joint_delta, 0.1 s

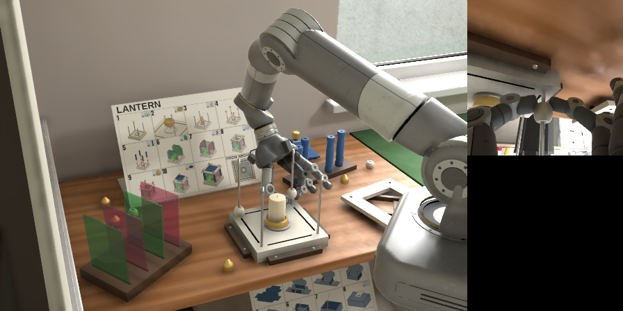R joints 9 62 -34 82 -5 93 37, 464 -271 43, -51 21 -83, -38 -93 0, 14, tips 0 -23 157, 30 105 171, 0 15 160, -30 105 171. Torso joints 775. Base. Camera 22 922 793, 41 -80 -44, -89 -45 -1

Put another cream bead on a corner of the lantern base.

R500503501501506493502497t500501500i500509494m500499500r500509494 B500500500
